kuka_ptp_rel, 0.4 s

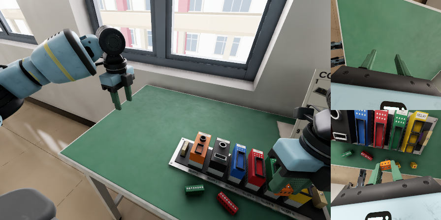R joints 127 36 -80 113 -81 100 57, 451 -130 131, -1 1 -100, 37 -93 -1, 27. L joints 125 55 -76 91 91 -105 -55, 550 359 147, 0 0 -100, 100 -1 0, 53. Torso joints 323. Base. Camera 220 37 437, 73 34 -60, 42 -91 0

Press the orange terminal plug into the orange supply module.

R: PTP_REL {A1 -0.06, A2 -12.40, A3 0.06, A4 -10.40, A5 -2.05, A6 0.90, A7 -22.28}
R: GRIP(0.2)
L: PTP_REL {A1 0.06, A2 0.02, A3 0.03, A4 0.00, A5 0.03, A6 -0.05, A7 -0.01}
